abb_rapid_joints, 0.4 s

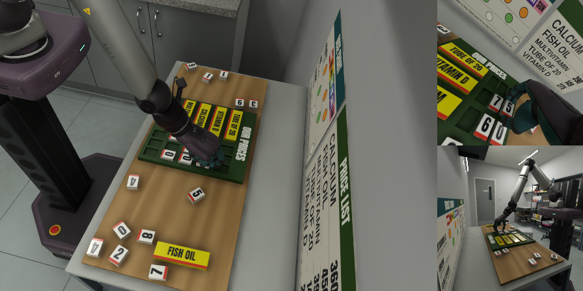R joints 20 47 7 111 -22 -14 6, 551 -85 46, 0 0 -100, 100 -1 0, 31, tips 15 25 124, 24 71 125, 6 71 125, -10 43 56, -22 42 51. Torso joints 780. Base. Camera 642 -515 682, -8 61 -79, 97 22 7
MoveAbsJ [20.2,46.6,6.6,110.9,-21.6,-13.7,6.0], vmax, fine, tool0;
g_MoveTo 30.8;
Set_thumb [14.7,24.7,124.0];
Set_index [23.7,70.5,125.2];
Set_middle [6.4,70.5,124.8];
Set_ring [-10.2,43.3,55.6];
Set_little [-22.1,42.1,50.6];
Set_torso [780.3];
Set_base [0.0,0.0,0.0];

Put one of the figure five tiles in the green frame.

MoveAbsJ [20.0,47.1,6.3,110.8,-21.4,-14.3,5.9], vmax, fine, tool0;
g_MoveTo 15.8;
Set_thumb [17.7,42.7,119.0];
Set_index [22.5,60.5,123.1];
Set_middle [6.0,61.7,122.1];
Set_ring [-10.3,43.5,55.5];
Set_little [-21.5,41.6,51.0];
Set_base [0.0,-0.1,0.0];
